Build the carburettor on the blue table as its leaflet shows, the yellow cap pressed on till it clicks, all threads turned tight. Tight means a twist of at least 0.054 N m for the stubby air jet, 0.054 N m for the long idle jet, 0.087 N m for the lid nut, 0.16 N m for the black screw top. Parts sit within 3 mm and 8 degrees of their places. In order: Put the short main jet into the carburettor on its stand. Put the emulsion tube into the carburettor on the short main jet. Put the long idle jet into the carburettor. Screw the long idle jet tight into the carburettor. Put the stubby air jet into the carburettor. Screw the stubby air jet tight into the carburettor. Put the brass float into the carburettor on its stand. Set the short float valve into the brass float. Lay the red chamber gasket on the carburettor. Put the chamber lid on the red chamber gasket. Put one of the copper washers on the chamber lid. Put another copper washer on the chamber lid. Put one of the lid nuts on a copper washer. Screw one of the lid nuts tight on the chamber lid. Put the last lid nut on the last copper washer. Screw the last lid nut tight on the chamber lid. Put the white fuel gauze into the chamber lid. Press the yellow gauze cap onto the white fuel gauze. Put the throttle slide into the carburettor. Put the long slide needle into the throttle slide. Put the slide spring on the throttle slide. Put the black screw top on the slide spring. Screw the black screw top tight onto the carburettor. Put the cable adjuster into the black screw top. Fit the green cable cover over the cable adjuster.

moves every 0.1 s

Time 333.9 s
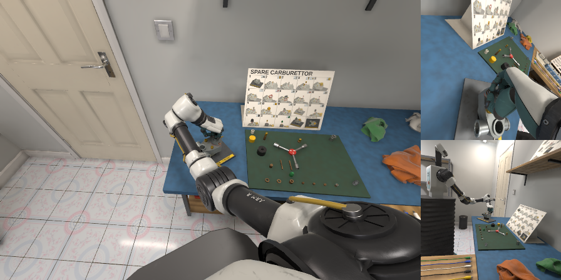C550 R505647384499600501600501510000t517536606i519557608m507543569r490540561l479540556e506606305 E474549

R499499498500527499500t500501500i500499500m500500502r500500501l500499501
R500499498500500500500t500498500i500502500
R500499499500472501500t500497500i500503500
R501499499500453500500
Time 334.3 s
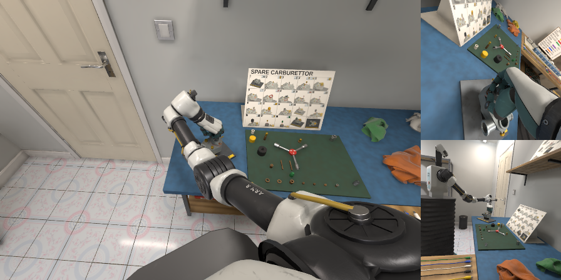C550 R505647383499600500600501503001t517535605i519558608m507543571r490540562l479539557e506604306 E474549

R501498499500444500500t500499500
R501498499500441499500t500504501i500495500m499500503r500500504l500500503
R501498500501438499500i500495500
R501498501501442499500i499500500
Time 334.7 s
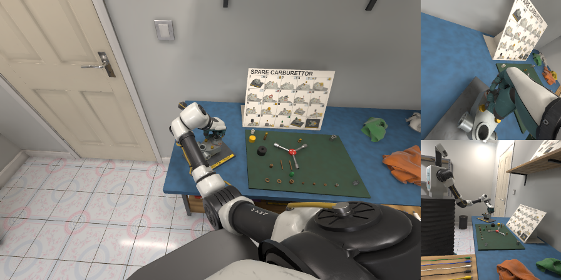C550 R506647384500600500566500575000t517536606i518558609m506543573r490540565l478539559e513619291 E474549

R500499500501462500500t501500500
R499499499501488500500t501500499i501496498r500500499
R499500499500522501500t500502498i501494498m500500497r500500497l501501498
R498500498499547501500
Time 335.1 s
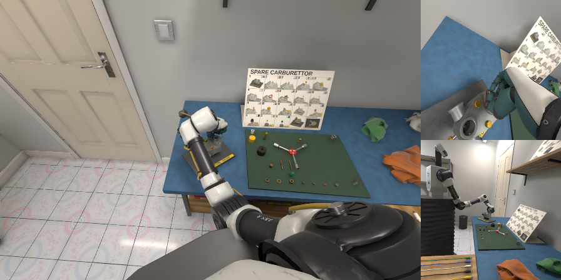C550 R506647384500600500549500587000t518536606i519557608m506543573r490540565l478539559e516621289 E474549

R497499497500559500500m500500497r500500497l501500497
R497499497500561499500t501503498m500500497r500500497l500500498
R497500497500559500500t501504498m500500497l500500498
R498499497499557500500i501495497r500500498l500500498
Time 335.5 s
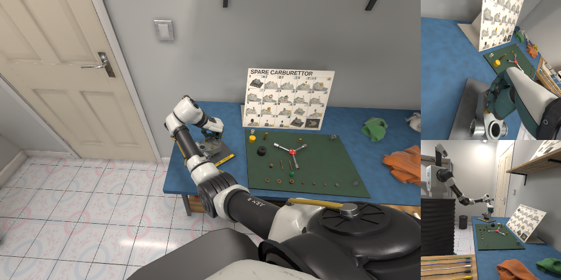C550 R505647384499600501597500524000t517536605i519557608m506543569r490540561l479540556e507609302 E474549

R498499497499542500500t500502500i500498499m501500500r500501500l501500500
R499499498499521499500t500499500i500501500m500500502r500500501l500500501
R499499498500506500500t500497500i500503500
hold
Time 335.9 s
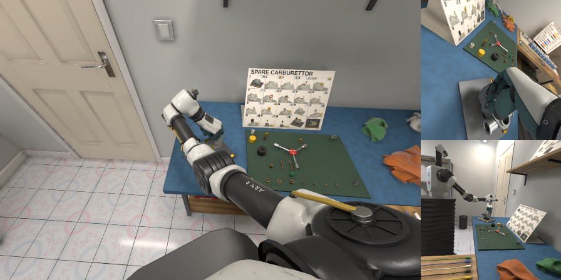C550 R505647383500600500599500486000t517535605i519558608m506543570r490540562l478540556e505600310 E474549

R500498498t500498500
Ri499502500m500500501r500500501l501500501
Rt500500501m500500502r500500502l500500502
Rm500500502
Rm500500502r500500502
Rm500500502r500500502l501500501
hold
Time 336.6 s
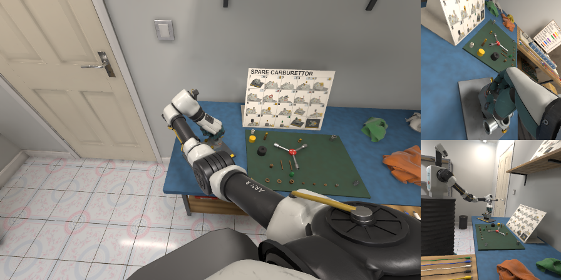C550 R505647383500600500599500486003t517533606i518561608m506543573r490540565l478540558e505600310 E474549

R500498499500494500500
R500498499500474500500l500500501
R501499499500456500500
R501499499500445500500
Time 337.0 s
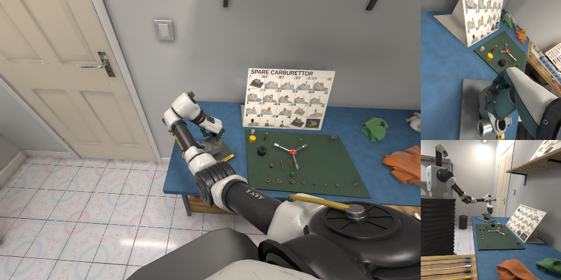C550 R505647383499600500598501518003t517533606i518561608m506543574r490540566l479539559e507608303 E474549

R502498500501442499500t500503500i500496500
R501498500501440499500t501504500i501495500
R501498501501440500500i501495500
R500498501501458500500i500499500
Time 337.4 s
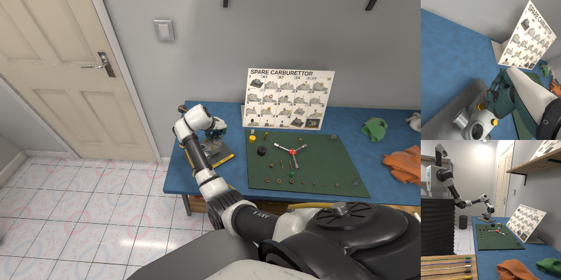C550 R506647384500600499554501584000t518536606i519558608m506543574r490540566l479539560e516621290 E474549

Rt500498499i500499499
R499499499500515500500t500501498i501497498m500500499r500500499l500500499
R499499498500543500500i501496498m500500497r500500497l500500498
R497499498500558500500t500502499l500500497
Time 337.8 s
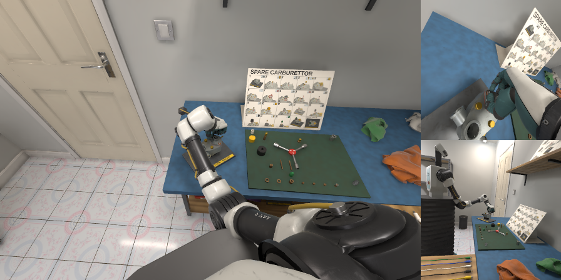C550 R506647384500600500562501579000t518536605i519556607m506543573r490540565l478540559e514620291 E474549

R497499497500561500500t500503499i500496499m500500497r500500497
R497499497500559500500t501504499m500500497r500500497l501501498
R498499497500558500500t501505498i501494497m500500497l501501498
R498498497500547499500t501502499i501497499m500500499r500500499l500500499
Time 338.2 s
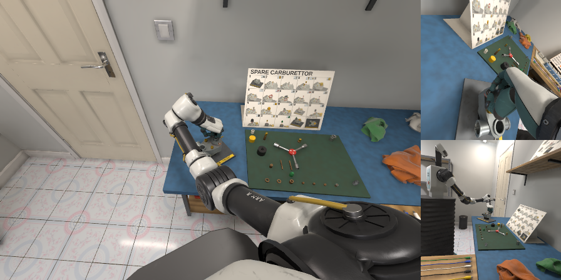C550 R505647384499600501600501508000t517536606i519557608m506543569r490540561l479540556e506606306 E474549

R499498498499525499500t500499500i501500500m500500502r500500502l500499501
R500498498499496500500t500497500i500502500r500500502
R501499499500469501500l500500501
R501499499500452500500t500499500i499503500
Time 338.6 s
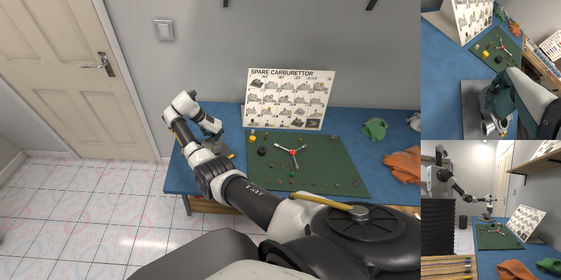C550 R505647383499600500600501505001t517534605i519558608m506543570r490540563l479539557e506605306 E474549

R501498499501444500500m500500501r500500501l500500501
R501498500501441499500t500504501i500495500m500500504r500500504l501499503
R501499500501439499500t500504501i500495500
R501498501501443499500t500504501i500498500
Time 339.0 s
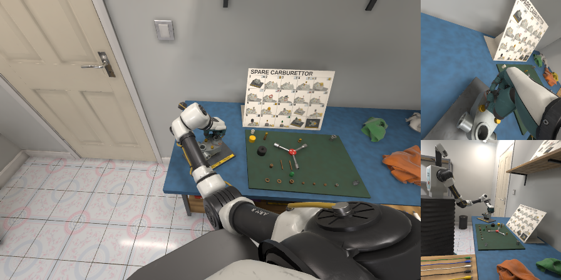C550 R506647384500600500565500576000t517536606i518557608m506543574r490540566l479539559e514619291 E474549

R499499500501464500500t500499500i500499499
R499499499500492500500t500502498i501496498m500500499r500500499l500501499
R499500499499525500500m500500497r500500497l500500498
R498500498499548500500i501496498l500500497
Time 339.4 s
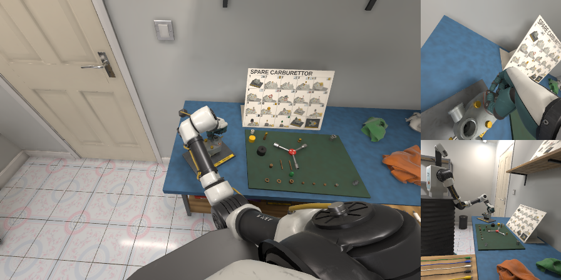C550 R506647384500600500551500586000t517536606i519556608m506543573r490540565l479539559e516621290 E474549

R497500497500558500500t501504498i501496498m500500497r500500497l500500497
R497500497500561500500i500495498m500500497r500500497
R497499497500560500500t502505498m500500497l501501498
R498499498500557500500r500500498
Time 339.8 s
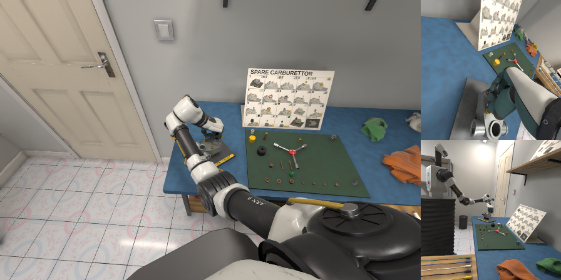C550 R505647384499600500598501521000t517536606i519556608m506543569r491540562l479539556e507609303 E474549

R498499498500540499500t501502499i501498499m500500501r499500500l500500499
R499499498t500499500i501501500r500500501l500499501
R500499498499488500500t499497500i500503500
R501499499499463501500t500497500l500500501
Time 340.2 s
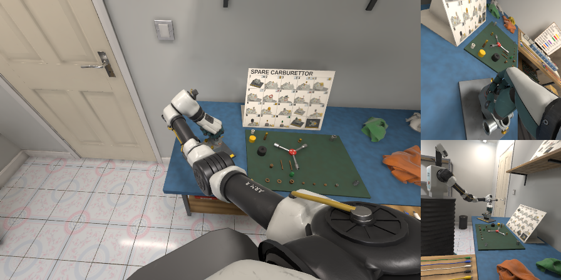C550 R505647383500600500600500494000t517535606i519557608m506543570r491540562l479539556e505602308 E474549

R501499499500448500500t500499500
R501498499501443500500
R501498500501440500500t500504501i500495500m500500504r499500504l500500504
R501498501501439500500t500504501
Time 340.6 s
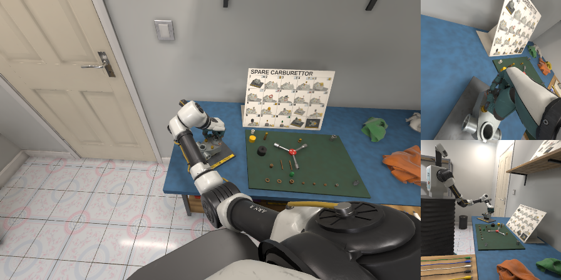C550 R506647384499600500575501566001t517535606i518559608m506543571r490540563l479539557e512617293 E474549

R501498501501449499500i499500500
R499499500501471499500t500498500i500499499
R499500499500502500500t501502498i501496498r500501499l501500499
R499500498500533501500i501495498m500500498r500501498l501500497
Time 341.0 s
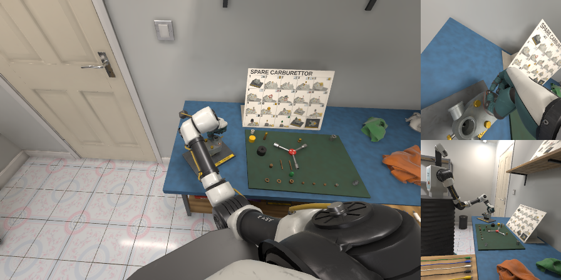C550 R506647384500600500542500591000t517536606i518557608m506543574r490540566l478539560e517622289 E474549

R498500497500553500500m500500497r500500497
R497500497500560500500t501503498m500500497r500500497
R497500497499560500500t501504498i501495498m500500497r500500497l500500498
R498500497499559500500t501505498m500500497r500500497l500500498
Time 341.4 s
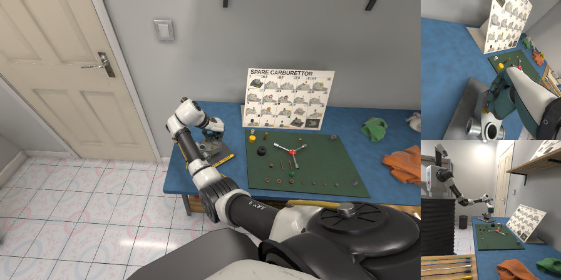C550 R505647384499600501594501535000t517536606i519556608m507543571r490540562l479539557e508612300 E474549

R498499497499553499500t501503498i501496498m500500498r500500498
R499499498499534499500t500501500i500499500m500500501r500500501l500500501
R499499498500509500500t500499500i499501500m500500502
R500499499500479501500t500497500i499503500
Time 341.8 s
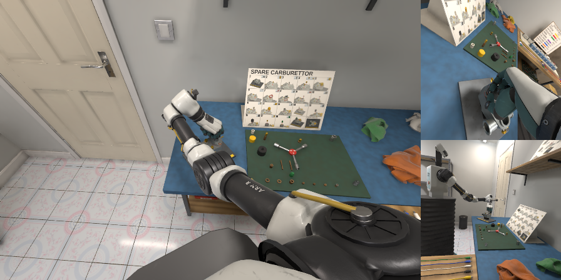C550 R505647383500600501599500488000t517536606i519557608m507543570r490540562l478539556e505601309 E474549

R501499499500458500500
R501498499500446499500t500499500
R501498499501442499500t500501501i500498500m500500504r500500504l501500503
R501498500501440500500t500504501i500495500
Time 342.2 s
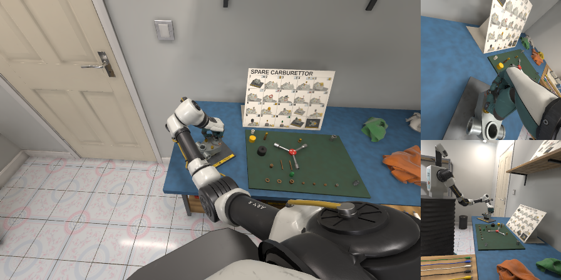C550 R505647384500600500585500553002t517534606i518559608m507543571r490540563l478539557e510615296 E474549

R501499501500439500500t500504500i500500501r500500503
R500498501501455500500t500504500i500501500l500500501
Rt500499499i500499499
R499499499500512500500t501501498i501495497m500500499r500500499l500500499
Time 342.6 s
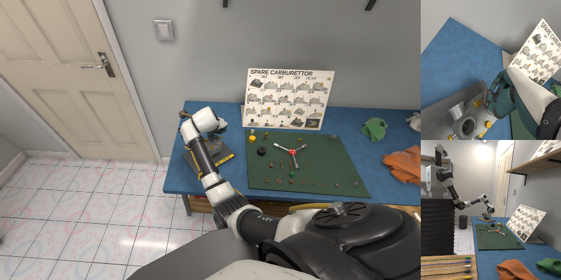C550 R505647384500600500539500592000t517537606i518558608m507543574r490540566l479539560e518622288 E474549

R499500498499541500500t501502498i501494498m500500497r500500497l500500497
R498499497500557500500
R497499497500561500500m500500497r500500497l501500497
R497499497500560500500t501504498i501495498m500500497r500500497l501501498
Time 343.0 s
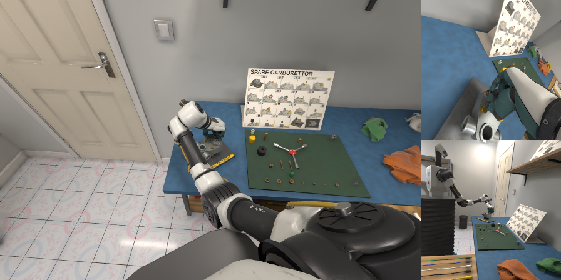C550 R506647384499600500588501548000t517536606i519556608m507543571r490540563l479539557e510614297 E474549

R497499497500558500500m500500497l501501498
R498499497499548499500t500502499i500497499m500500499r500500499l500500499
R499499498499527499500t499500500i500499500m500500502r500500501l500499501
Rt500498500i500502500r500500502
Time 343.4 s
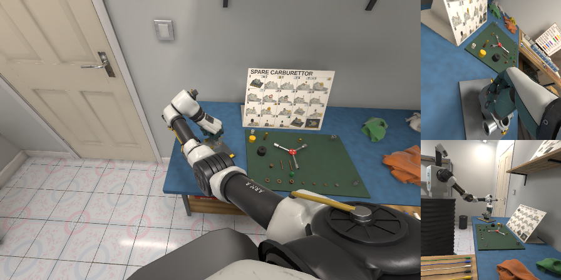C550 R505647383500600500599500487000t517536606i519556608m507543570r490540561l479540555e505600310 E474549

R499498497500502500500t501497500i500503500
hold
R500498499t500499500i499503500m500500501r500500501l500500501
Rt500500501m500500502r500500502l500500502
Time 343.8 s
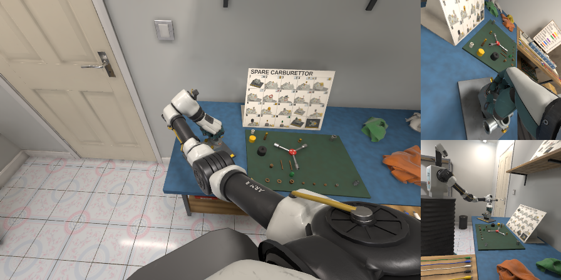C550 R505647383500600500599500486003t518533605i518560608m507543571r490540563l479539556e505600310 E474549

R500498499
Rm499500502r500500502l500500502
hold
hold
R500498499500485500500t500499500i500501500
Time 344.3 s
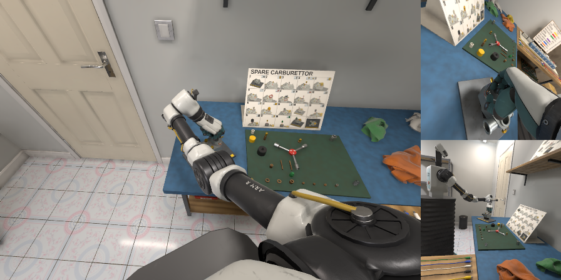C550 R505647383500600500599500486004t518533606i518561608m506543574r490540566l478539559e505600310 E474549

R500498500500469500500
R501499499500458500500
R501498499501453500500t500499500
R501499499501452500500
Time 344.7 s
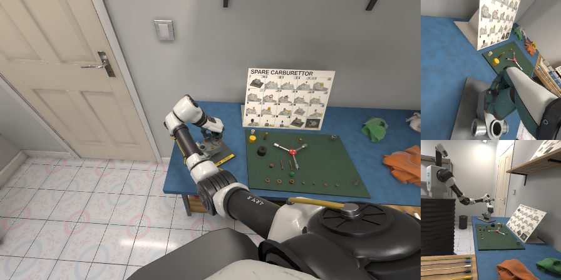C550 R505647383499600500593501537005t518532606i518562608m506543574r490540566l478539559e509612299 E474549

R500499500501451500500
R500499501500451499500
R500498501501452499500
R500498500501455500500
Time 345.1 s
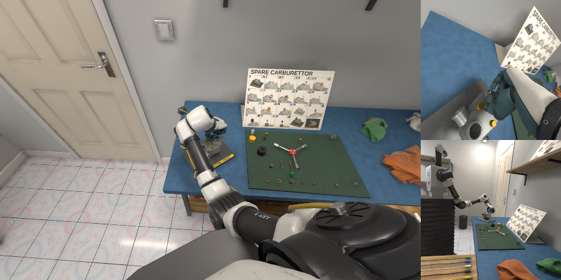C550 R505647384500600500548500588005t518532606i518562608m506543574r490540566l478539559e517621289 E474549

R499498499501461500500
R499499499503476499500
R499499499505490499500
hold
